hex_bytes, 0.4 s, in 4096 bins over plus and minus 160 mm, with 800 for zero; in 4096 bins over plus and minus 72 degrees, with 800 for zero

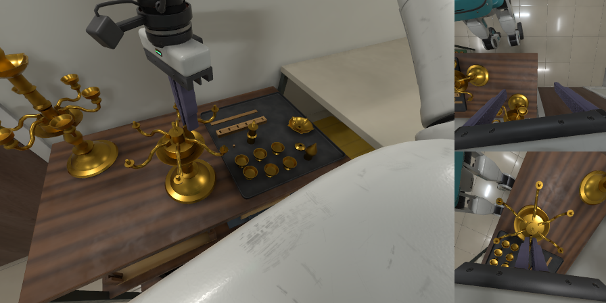R -80 268 294, 1 100 1, -66 0 75, 7. L -422 152 109, 0 100 0, -85 0 -53, 128. Base. Head -32 52. Camera 476, 0 78 62, 100 0 0

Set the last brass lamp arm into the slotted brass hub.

8037FC8B17F880B7FFDA2800800800800800800000800800800800800
